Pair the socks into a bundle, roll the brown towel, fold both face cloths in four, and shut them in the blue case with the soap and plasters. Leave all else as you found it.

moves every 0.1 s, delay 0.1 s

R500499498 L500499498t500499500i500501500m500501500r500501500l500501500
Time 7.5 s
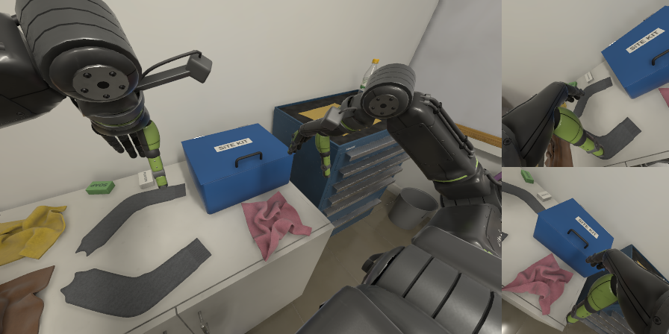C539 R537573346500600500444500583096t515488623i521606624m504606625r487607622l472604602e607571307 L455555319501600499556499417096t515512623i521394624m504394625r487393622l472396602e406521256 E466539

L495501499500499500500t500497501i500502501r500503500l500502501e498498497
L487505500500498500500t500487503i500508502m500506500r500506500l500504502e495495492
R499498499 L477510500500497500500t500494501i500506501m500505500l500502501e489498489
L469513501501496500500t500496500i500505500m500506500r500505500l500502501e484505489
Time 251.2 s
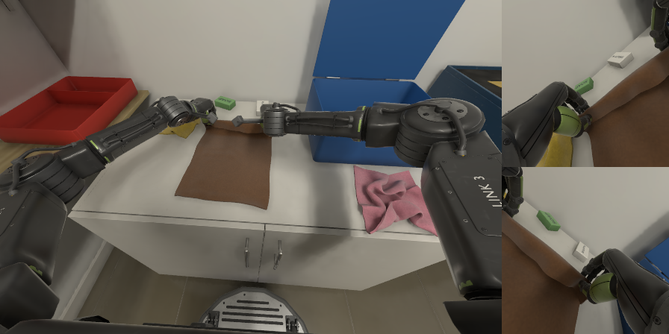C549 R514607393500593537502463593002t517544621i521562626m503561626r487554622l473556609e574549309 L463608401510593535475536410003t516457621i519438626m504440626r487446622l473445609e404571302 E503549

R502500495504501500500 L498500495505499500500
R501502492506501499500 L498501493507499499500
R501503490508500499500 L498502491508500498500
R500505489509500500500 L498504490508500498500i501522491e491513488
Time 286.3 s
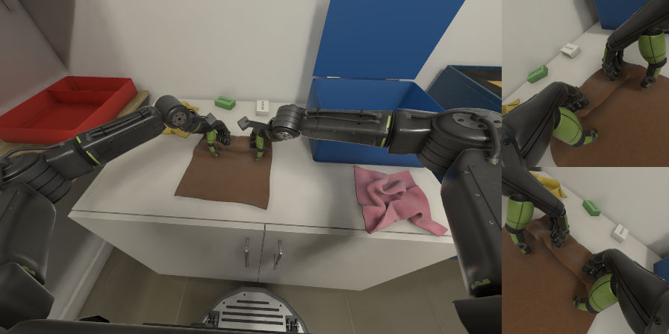C549 R505613367478598497484500599050t514515625i521579625m504580625r487580621l473582609e584551306 L475614371519598491457500410049t515485624i521421625m504421625r488420622l473418609e401569300 E503549

hold
hold
R500494500i500499500m500499500 L500494500500500501500
R500489502499501499500t501502500r500496500l500496500 L499489502499499501500t500499500r500503500l500504500
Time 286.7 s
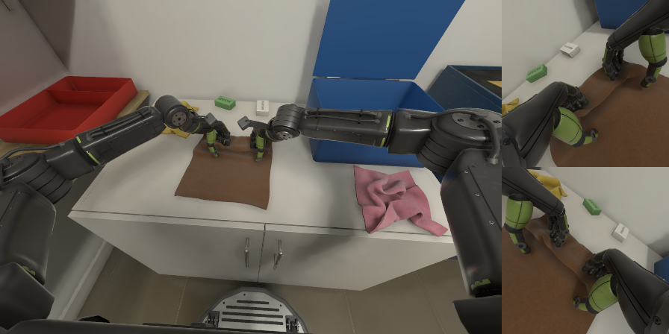C549 R505613367478598496484501599050t514515625i521579625m504580625r487580621l473582609e584551306 L474614371519598490457499410049t515485624i521421625m504421625r488420622l473418609e401569300 E503549

R500487505498502499500t501501500m500498500r500499500l500499500 L498487505498498502500i500501500m500501500r500501500l500501500
R500488508497503498500m500499500r500496500l500496500 L498488508498498503500i500500501m501500500r500503500l500503500
R501491513496504497500t500505500i500497500m500498500r500495500l500496500 L497490514497497504500t500495500i500502500m500501500r500504500l500504500
R500494518496506496500t500503500m500497500r500499500l500499500 L496493519496496504500t500497500i500503500m500503500r500502500l500502500
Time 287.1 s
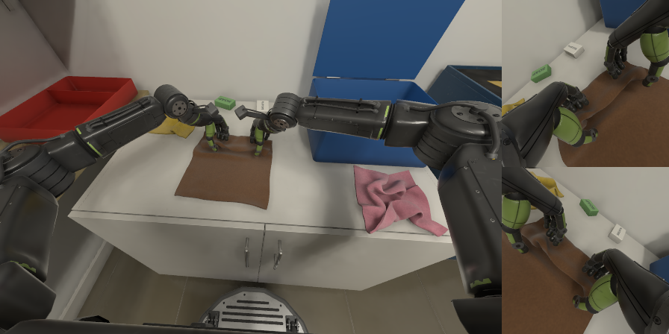C549 R504608370480598493487505599048t515516625i521579625m504578625r487577621l473578609e582548307 L473610374516598488459495409048t515484624i521421626m504421625r488423622l472421609e403567302 E503549

R500496521496506497500t500507499i500497499 L495496522497497505500t500493499i500504499r500503500l500503500
R500497521496505498500t500500499i500499500m500499500r500501500l499500500 L495498523497498504500t500499500i500502500m500503500r500500499l500499500
R501502520497504499500t500504500i500498500m500499500l500499500e476503506 L497501522497499503500t500496500i500502500m500501500
R501506517498502499500t500498501i500499501 L499505520498500502500t500502500i500499500r500499500l500499500
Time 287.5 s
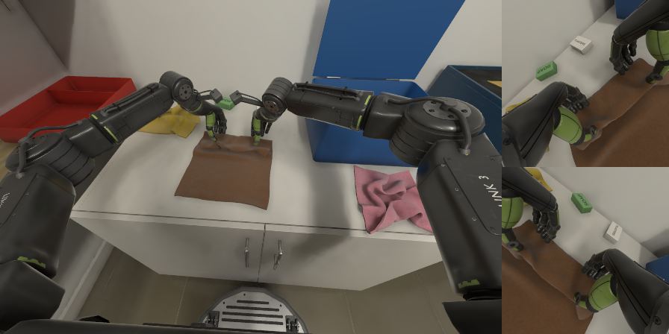C549 R504607379483598487495512599040t515520624i521575625m504576625r487576621l472577609e572548309 L471609384511598482464488408040t515479624i521425625m504424625r488426621l472423609e411564307 E503549

R501509512499501500500i500499500 L500509513t500502500i500501500m500501500
R500511506t500498500 L500511506500500500500
R500510501 L500511501
R501508499 L501508499
